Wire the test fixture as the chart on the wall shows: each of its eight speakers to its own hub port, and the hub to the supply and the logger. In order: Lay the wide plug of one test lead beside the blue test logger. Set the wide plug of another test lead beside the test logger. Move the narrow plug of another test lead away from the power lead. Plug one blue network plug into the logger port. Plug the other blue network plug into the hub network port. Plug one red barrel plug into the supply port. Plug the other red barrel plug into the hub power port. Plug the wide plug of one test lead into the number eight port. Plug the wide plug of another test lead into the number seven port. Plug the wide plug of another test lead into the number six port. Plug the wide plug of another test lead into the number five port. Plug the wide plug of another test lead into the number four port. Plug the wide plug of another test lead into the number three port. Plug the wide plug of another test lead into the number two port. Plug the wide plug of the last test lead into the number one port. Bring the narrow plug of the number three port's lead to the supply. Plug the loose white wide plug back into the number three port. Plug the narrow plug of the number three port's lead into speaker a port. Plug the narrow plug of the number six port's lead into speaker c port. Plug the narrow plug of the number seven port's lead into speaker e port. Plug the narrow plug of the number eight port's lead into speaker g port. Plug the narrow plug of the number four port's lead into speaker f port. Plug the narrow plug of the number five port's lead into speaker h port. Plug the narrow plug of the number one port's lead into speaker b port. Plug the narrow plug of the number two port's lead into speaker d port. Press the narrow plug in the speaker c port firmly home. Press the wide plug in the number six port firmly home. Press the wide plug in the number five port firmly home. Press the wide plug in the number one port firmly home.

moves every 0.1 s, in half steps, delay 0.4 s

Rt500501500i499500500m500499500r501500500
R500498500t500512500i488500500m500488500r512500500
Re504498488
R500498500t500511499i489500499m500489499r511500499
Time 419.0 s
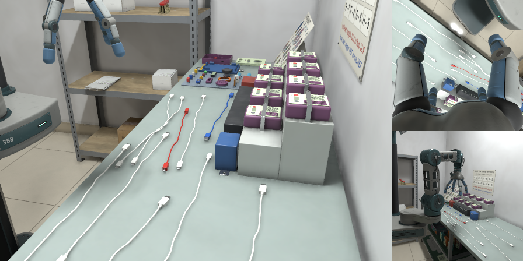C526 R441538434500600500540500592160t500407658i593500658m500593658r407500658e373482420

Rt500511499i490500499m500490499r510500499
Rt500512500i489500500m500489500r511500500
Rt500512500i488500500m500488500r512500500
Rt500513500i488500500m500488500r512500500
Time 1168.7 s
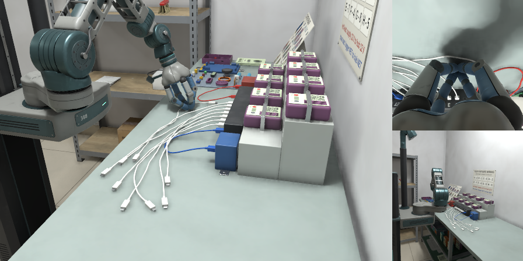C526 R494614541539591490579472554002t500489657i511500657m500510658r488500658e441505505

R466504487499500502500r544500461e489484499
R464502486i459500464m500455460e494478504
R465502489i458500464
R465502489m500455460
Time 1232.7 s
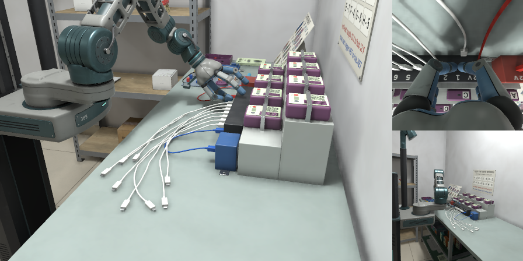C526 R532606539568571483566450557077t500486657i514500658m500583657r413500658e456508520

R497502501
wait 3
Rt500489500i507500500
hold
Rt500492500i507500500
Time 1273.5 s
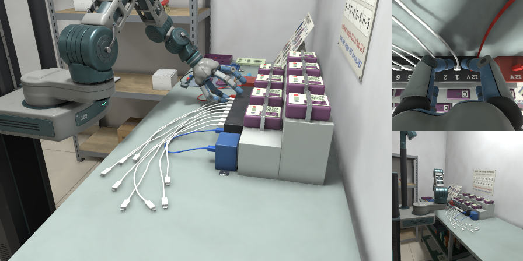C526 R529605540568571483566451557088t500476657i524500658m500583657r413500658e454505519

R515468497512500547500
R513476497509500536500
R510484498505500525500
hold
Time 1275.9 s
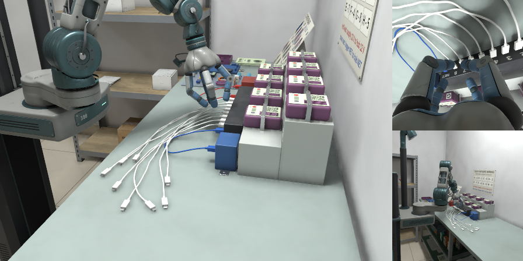C526 R511593491526594477597475507042t500478657i522500657m500539658r456500658e445487477

R461500406496534500500m500496500r506500500
R459500405496534500500r504500500
R461500406496532498500
R461502406496532498500
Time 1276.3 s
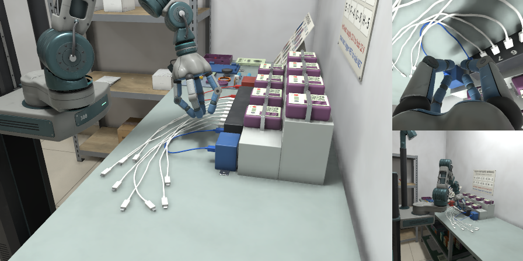C526 R502593471521593470595474485028t500478657i522500657m500525658r472500658e439485469

R462508407496532500500
R463514409496530500500
R467526420497524501500
R470534431498520499500e512514477
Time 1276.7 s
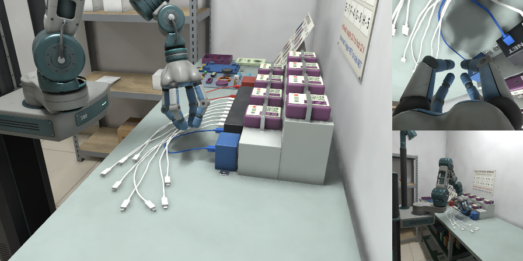C526 R494593453515592464590472466026t500478657i522500657m500523658r477500658e435484464

R479532449498514499500e514514482
R487522469498508499500e512510490
R494512486
hold
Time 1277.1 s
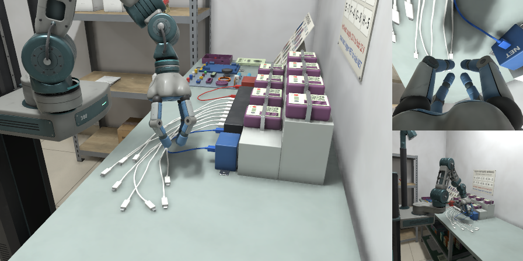C526 R486596434506591460580471448025t500478657i522500657m500522658r477500658e435485458

hold
hold
hold
hold
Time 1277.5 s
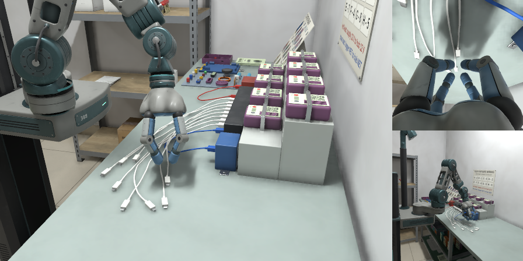C526 R483602426504591458576470442025t500478657i522500657m500522658r477500658e437487455

R501504507500500496500
R501510516501500489500
R501520530502500483500
R502528539501500476500e491508513
R501530541501500476500e490512515
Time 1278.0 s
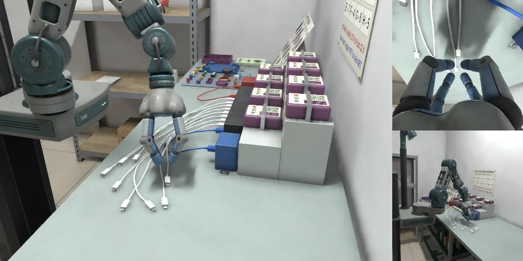C526 R483602426505591458576469442025t500478657i522500657m500522658r477500658e437487456

R498526535503500477500e493514519
R501524525504500484500e500512513
R502522514502500492500e502512510
R498516504
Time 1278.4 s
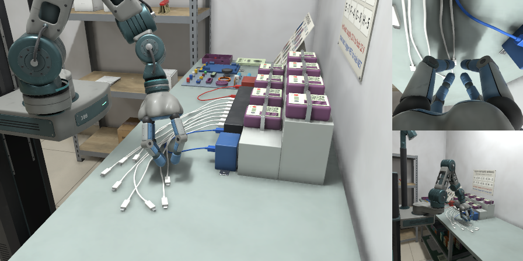C526 R484607433519589459570459442025t500478657i522500657m500522658r477500658e436488459

R495512502
R488508501
R482504500e483504498
R476500499e475502496
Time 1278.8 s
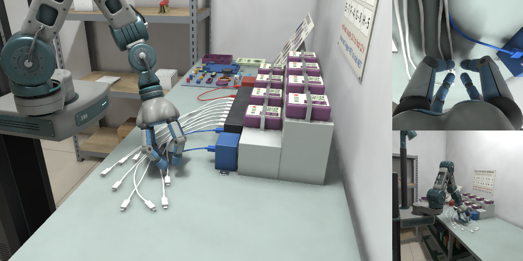C526 R484611437525588460567454441025t500478657i522500657m500522658r477500658e436491461

R476498499e475496496
R485492499e478496495
R491484495499500502500e477492493
R503474486500500509500
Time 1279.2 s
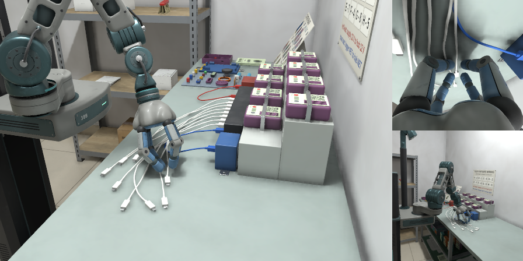C526 R481613437525588460567454441025t500478657i522500657m500522658r477500658e435492461

R515466474498500517500
R522464462498500526500
R523466455497500528500
R518474460497500523500
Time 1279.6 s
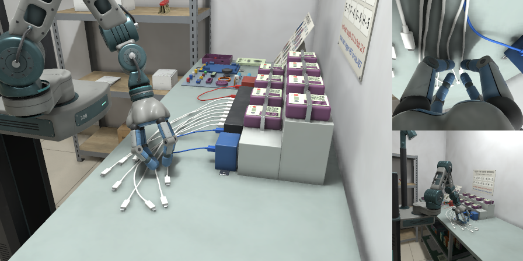C526 R478610436524588460567455442025t500478657i522500657m500522658r477500658e430491460

R514484473498500517500
R506492488
hold
hold
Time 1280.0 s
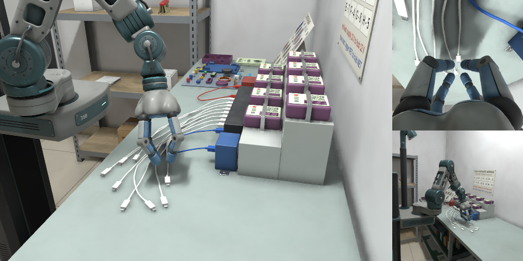C526 R482603428509591459574466442025t500478657i522500657m500522658r477500658e431489455

hold
hold
hold
hold
